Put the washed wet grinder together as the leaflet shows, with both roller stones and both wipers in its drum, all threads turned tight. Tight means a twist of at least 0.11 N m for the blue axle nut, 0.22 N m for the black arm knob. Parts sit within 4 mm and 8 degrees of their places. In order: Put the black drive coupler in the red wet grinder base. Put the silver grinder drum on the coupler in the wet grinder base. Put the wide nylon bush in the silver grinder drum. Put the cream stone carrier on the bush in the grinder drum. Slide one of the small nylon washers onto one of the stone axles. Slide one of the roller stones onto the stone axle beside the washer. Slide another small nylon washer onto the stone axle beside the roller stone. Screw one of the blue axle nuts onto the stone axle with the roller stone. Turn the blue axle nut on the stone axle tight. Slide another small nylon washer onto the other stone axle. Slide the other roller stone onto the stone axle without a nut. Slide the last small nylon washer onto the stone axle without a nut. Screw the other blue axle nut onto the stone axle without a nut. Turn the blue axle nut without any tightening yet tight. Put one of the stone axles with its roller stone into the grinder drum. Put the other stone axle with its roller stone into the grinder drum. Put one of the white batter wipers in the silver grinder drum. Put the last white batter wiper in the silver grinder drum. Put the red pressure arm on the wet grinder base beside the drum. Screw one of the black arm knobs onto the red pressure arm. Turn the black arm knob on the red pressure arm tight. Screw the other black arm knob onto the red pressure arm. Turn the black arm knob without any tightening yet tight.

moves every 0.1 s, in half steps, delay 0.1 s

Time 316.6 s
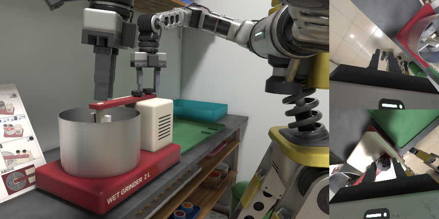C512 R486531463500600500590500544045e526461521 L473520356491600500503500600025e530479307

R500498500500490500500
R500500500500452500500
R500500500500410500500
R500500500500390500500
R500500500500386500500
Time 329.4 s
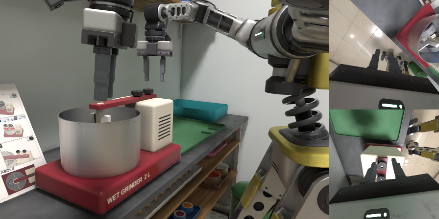C512 R492521470500600500597500476042e534455528 L473520356491600500503500600025e530480307

R559484561
R543488547
R529494531
R514498515
R504500506
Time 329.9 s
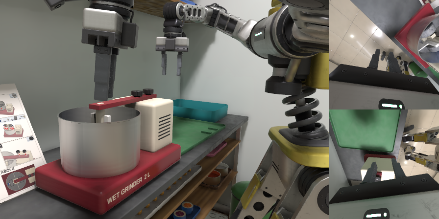C512 R506517485500600500597500476042e551457541 L473520356491600500503500600025e530480307

hold
hold
hold
hold
hold
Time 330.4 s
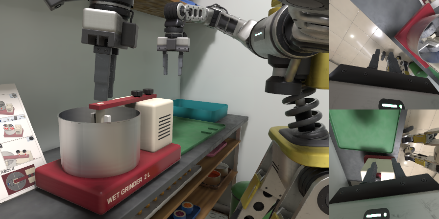C512 R506517486500600500597500476042e551457542 L473520356491600500503500600025e530480307

hold
hold
hold
